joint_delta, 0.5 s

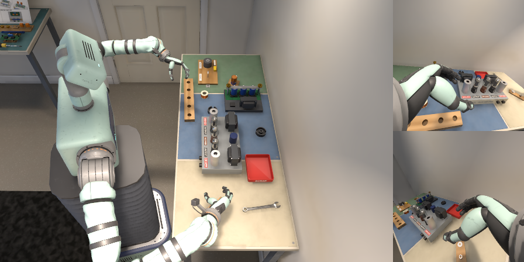R joints -6 71 7 113 127 -51 32, 408 -308 270, -3 82 -57, 100 4 0, 56, tips 12 5 105, 18 74 106, 3 73 105. L joints -6 69 8 113 127 -54 33, 409 314 271, -3 -82 -57, -100 4 0, 56, tips 13 -5 105, 18 -74 106, 4 -74 105. Torso joints 328. Base. Camera 222 -741 1262, 15 58 -80, 97 -25 0

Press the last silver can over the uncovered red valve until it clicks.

done
